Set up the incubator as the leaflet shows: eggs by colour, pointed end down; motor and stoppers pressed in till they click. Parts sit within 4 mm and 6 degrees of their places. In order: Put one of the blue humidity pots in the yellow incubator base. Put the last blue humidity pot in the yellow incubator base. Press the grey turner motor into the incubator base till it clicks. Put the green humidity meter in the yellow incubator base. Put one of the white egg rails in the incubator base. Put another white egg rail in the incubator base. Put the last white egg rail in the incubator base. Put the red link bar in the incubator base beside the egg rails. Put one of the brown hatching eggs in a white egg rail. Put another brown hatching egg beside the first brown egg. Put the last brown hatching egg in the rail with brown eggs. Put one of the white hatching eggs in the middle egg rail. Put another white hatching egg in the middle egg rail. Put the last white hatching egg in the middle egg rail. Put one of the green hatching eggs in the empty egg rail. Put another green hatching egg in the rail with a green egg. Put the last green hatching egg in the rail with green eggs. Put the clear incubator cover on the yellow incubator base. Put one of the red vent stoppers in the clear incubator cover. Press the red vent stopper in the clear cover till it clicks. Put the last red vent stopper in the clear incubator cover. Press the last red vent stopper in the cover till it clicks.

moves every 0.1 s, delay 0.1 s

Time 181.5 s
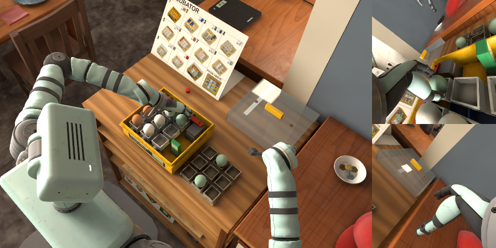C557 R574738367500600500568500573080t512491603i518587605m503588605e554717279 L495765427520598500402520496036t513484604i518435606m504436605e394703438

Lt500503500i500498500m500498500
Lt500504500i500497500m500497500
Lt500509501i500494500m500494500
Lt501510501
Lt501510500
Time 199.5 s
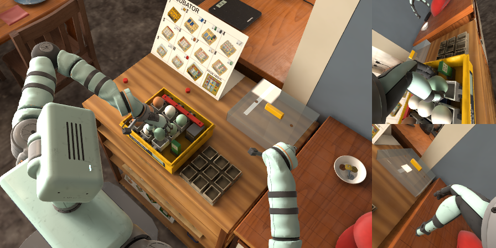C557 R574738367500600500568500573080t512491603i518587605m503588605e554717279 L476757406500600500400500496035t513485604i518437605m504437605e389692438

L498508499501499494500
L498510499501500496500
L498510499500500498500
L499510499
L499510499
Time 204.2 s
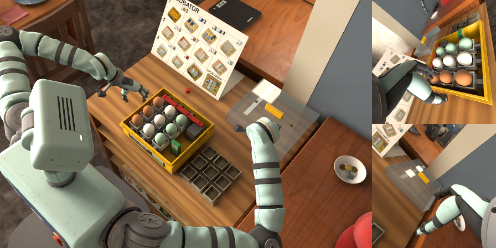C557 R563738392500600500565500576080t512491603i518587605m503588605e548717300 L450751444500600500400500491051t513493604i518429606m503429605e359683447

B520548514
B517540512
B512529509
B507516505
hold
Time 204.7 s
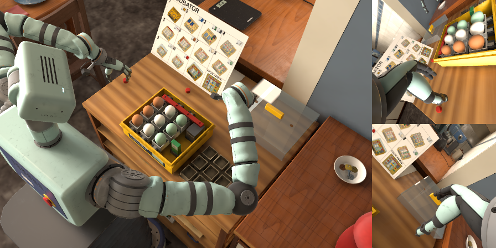C557 R549738420500600499562500579080t512491603i518587605m503588605e537717328 L433751466501600500401501487051t513493604i518429606m503429605e342683467

hold
L502498497
hold
hold
hold
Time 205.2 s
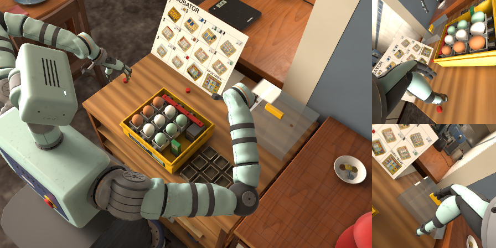C557 R550738419500600500562500579080t512491603i518587605m503588605e537717330 L434750465500600500401500487051t513493604i518429606m503429605e341683468

hold
hold
hold
R500501499 L500501499
R499508500e503502500 L500508500e500516503
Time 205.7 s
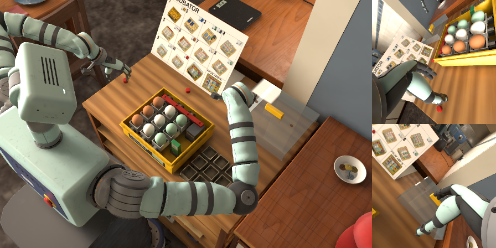C557 R550738419500600500562500579080t512491603i518587605m503588605e537717330 L434751466500600500401500487051t513493604i518429606m503429605e341683468

R499517500e506505498 L499517500e498529504
R500523500e507511498 L499524500499500500500e499534505
R501524500e506513499 L500524500e499533505
R500521499500500501500e506514500 L500520499e499530504
R499517499e506513501 L499518498e500527504
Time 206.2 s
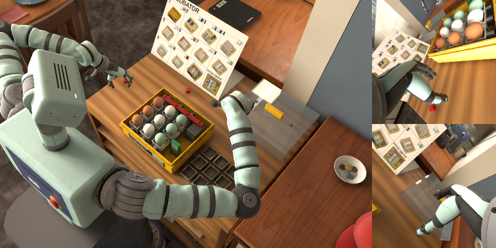C557 R550750420500600499562501579080t512491603i518587605m503588605e539722328 L434762466500600499401500487051t513493604i518429606m503429605e340697469

R499517499500500500500e506513501 L499518498e500527504
R499516499e506513501 L499517499e500526504
R499513498e506511500 L499515499e499525504
R499507498e506507500 L499508499e499522503
R499499499501500499500e503500500 L499500499501500500500e499512502
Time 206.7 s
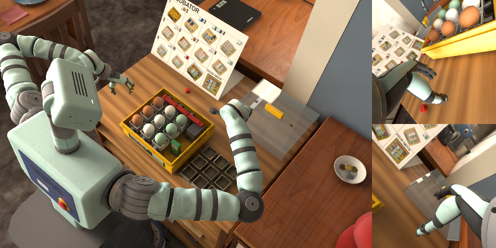C557 R550760420499600499562501579080t512491603i518587605m503588605e543728328 L434772466500600499401500487051t513493604i518429606m503429605e339711471

hold
R499497498500500500500
L499500498
hold
R502500501500502501500
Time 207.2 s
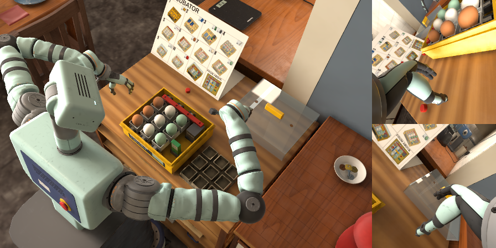C557 R549759419500600500562500579080t512491603i518587605m503588605e543728327 L434772466500600500401500487051t513493604i518429606m503429605e339714471

R508498503502510502500
R514496506504519503500i500501500
R519496509505525504500
R522498511506528505500m500501500
R523498512508530504500
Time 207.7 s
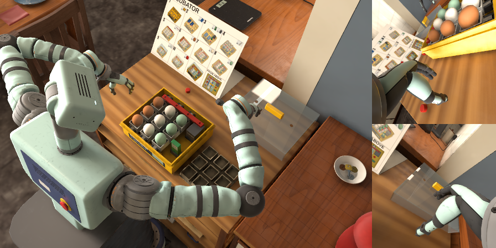C557 R557758423495600507583501556080t512491603i518587605m503588605e544728332 L434772466500600500401500487051t513493604i518429606m503429605e339714471

R523498511508531502500
R523499511508530501500
R523499511508529501500t500499500
R522499511508530500500
R522499511508530499500i500502499
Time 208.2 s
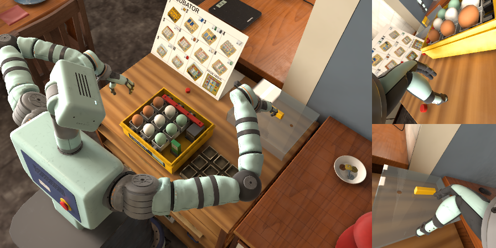C557 R570758430498597524600501502080t512490603i518587605m503589605e543728343 L434772466500600500401500487051t513493604i518429606m503429605e339714471

R522499511509530497500
R521500512508530496500
R521499512508530496500
R520499511507529495500m500501500
R516499509505523495500
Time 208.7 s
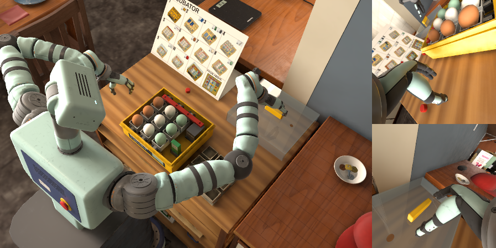C557 R585758438522592533582501443080t512490603i517586605m503589605e536729365 L434772466500600500401500487051t513493604i518429606m503429605e339714471

R510499506504516496500
R505499502502508498500
hold
hold
hold
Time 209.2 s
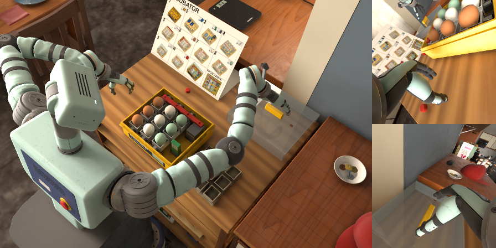C557 R588758440530590532573500432080t512490603i517586605m503590605e533728371 L434772466500600500401500487051t513493604i518429606m503429605e339714471

hold
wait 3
R500499498
hold
hold
R497505498501501499500
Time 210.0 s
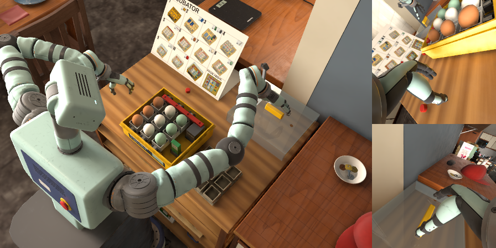C557 R589759440530590532573500432080t512490603i517586605m503590605e533728371 L434772466500600500401500487051t513493604i518429606m503429605e339714471

R496512498
R497516498
R498517499
R498515499
R499509498
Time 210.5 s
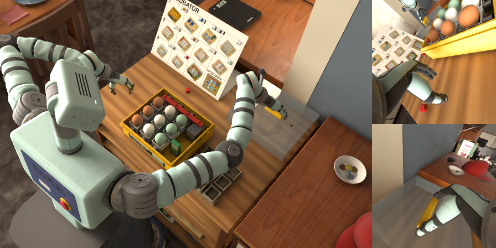C557 R587767440531590532573500431080t512490603i518586605m503590605e533732371 L434772466500600500401500487051t513493604i518429606m503429605e339714471

R499504498
Ri500503499
R499500499i500504499
Rt500507502i500501500m500497500
Rt500509501m500492500
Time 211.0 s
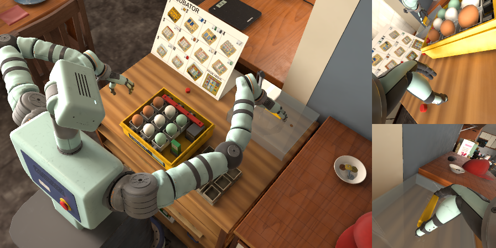C557 R587769440531589532573500431080t512490603i518590604m503590605e533733371 L434772466500600500401500487051t513493604i518429606m503429605e339714471

Rt500505501m501500500
Rt500513503i499492503m500499501
Rt501523503i499485504m500496501
Rt501531502i499481504m500491501
hold
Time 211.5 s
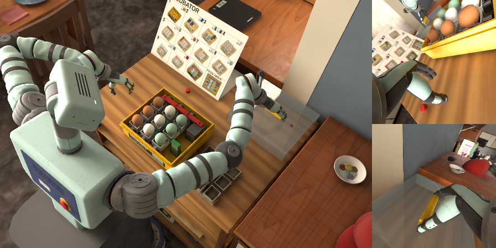C557 R587768440531589532573500431077t513497605i518588605m503586606e533733371 L434772466500600500401500487051t513493604i518429606m503429605e339714471

Rt501529500i499480503m500492500
hold
Rm500491500
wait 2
R500495498
R500492498
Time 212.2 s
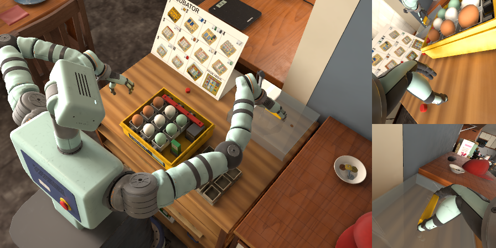C557 R587769440531589532573499431075t513498605i518585605m503585606e533733371 L434772466500600500401500487051t513493604i518429606m503429605e339714471

R499492499
hold
hold
hold
R498488497
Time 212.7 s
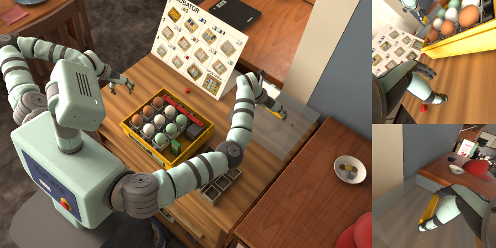C557 R588767440531590532573500431075t512498605i518586605m503586606e533733371 L434772466500600500401500487051t513493604i518429606m503429605e339714471

R496478495
R494471492500499500500e506489494
R492468489500497500500e508488489
R490466487500494500500e510490484
R488466485500491500500e510491480
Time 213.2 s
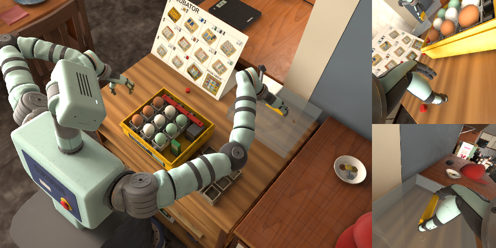C557 R585757437530589533574500433075t511498605i518586605m503586606e536729367 L434772466500600500401500487051t513493604i518429606m503429605e339714471

R487469484500487501500e511492476
R486470484500484501500e510492473
R483473483499481501500e510492471
R480475484499478501500
R476480487499477501500t503527501m500490501
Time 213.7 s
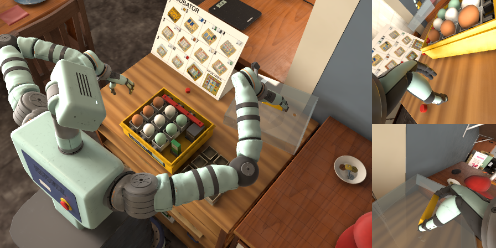C557 R578741430520590540589500455075t511498605i518586605m503586606e542724351 L434772466500600500401500487051t513493604i518429606m503429605e339714471

R473484490500476501500
R471489492500476501500
R471491494499477501500
R471493496499477501500
R471495497499476501500
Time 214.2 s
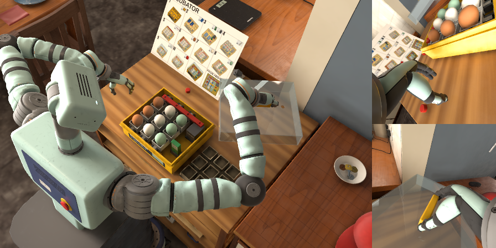C557 R563735425500590543600501497075t512498605i518586605m503585606e544723337 L434772466500600500401500487051t513493604i518429606m503429605e339714471

R471496498499476501500
R470496498500476501500
R470496498500476501500
R471496499499476501500
R471496499499477501500
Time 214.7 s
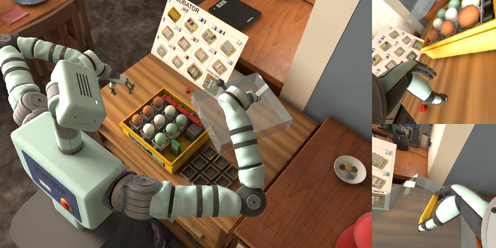C557 R545734424479591537589502545075t512497605i518586605m503585606e544726330 L434772466500600500401500487051t513493604i518429606m503429605e339714471

R470497499500477501500
R470497499500476500500e499512505
R471497498499476500500e499512508
R470497499499476501500
R469496499499476501500
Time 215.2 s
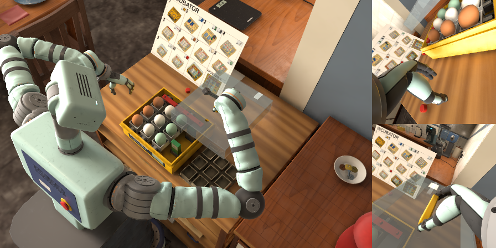C557 R530734424467591524564503576075t512497605i518586605m503585606e544730331 L434772466500600500401500487051t513493604i518429606m503429605e339714471

R469496499500476500500t501526500i499483503
R470497499500476500500
R470497499499476500500
R469496499499476500500
R469496499500477500500e496508521
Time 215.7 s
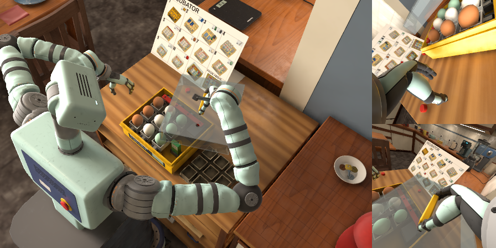C557 R514734423461592506524504597075t512498605i517587605m503586606e543732338 L434772466500600500401500487051t513493604i518429606m503429605e339714471

R469496499500477501500
R469497499500476501500
R469497499500476500500
R469496500500477499500
R470497501500477499500
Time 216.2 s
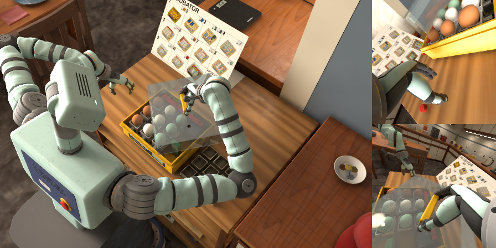C557 R497733423462592488480505598076t512498605i517587605m503586606e541735349 L434772466500600500401500487051t513493604i518429606m503429605e339714471

R471498501499477500500e489504530
R472500501500477500500e488506529
R476504501500480500500
R482507500500483500500
R488509500500486500500
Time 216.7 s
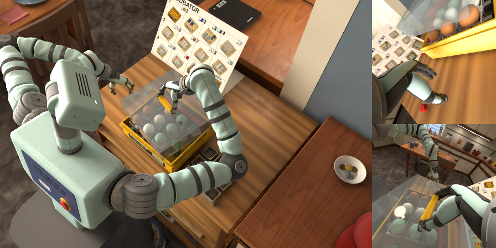C557 R482735423472592473441506580076t512498605i517587605m503586606e536736364 L434772466500600500401500487051t513493604i518429606m503429605e339714471

R494508499500489500500
R498506499501493500500
R499503499501496500500t500526501m502490501
hold
R500498499
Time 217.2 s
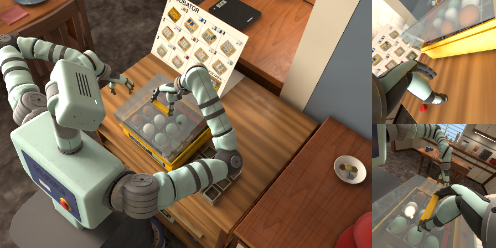C557 R479740424478592468427505568076t511498605i517587605m503586606e533739368 L434772466500600500401500487051t513493604i518429606m503429605e339714471

hold
hold
Rt503526500m500489500
hold
hold
